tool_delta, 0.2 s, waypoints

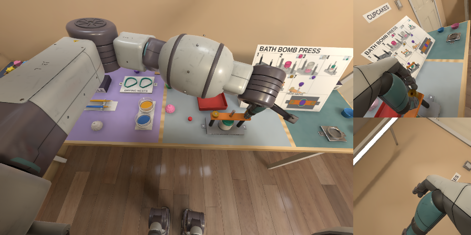R 465 -63 301, -73 -5 68, 68 -20 71, 119, tips 21 -14 152, 30 130 154, 6 130 155. L 306 452 303, 3 100 2, -69 4 -72, 19, tips 21 -36 153, 33 -73 154, 8 -76 155. Base. Head 4 59. Camera 591, 0 85 52, 100 0 0

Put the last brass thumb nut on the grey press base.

R499500500500500500500t500500500 L499500508500500500486t501486496i499508497m500507497 B500500500
